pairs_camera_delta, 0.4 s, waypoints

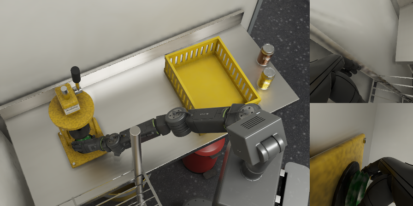R -321 178 1741, -47 -29 83, -82 49 -29, 81, tips 13 -10 103, 18 88 105, 3 88 105, -11 89 102, -23 86 87. L -323 504 1274, -1 48 88, 95 28 -14, 81, tips 13 10 103, 18 -89 104, 3 -90 105, -11 -90 102, -24 -88 86. Camera 2556, 1 -48 -88

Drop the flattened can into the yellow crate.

R: position x=+0 y=+0 z=+0 grip=-35 thumb thumb_x=+0 thumb_y=+19 thumb_z=+1 index index_x=+0 index_y=-15 index_z=+1 middle middle_x=+0 middle_y=-18 middle_z=+0 ring ring_x=+0 ring_y=-19 ring_z=+0 little little_x=+0 little_y=-14 little_z=+5 | L: position x=+0 y=+0 z=+0 rotation rx=+0.0 ry=-0.1 rz=+0.0
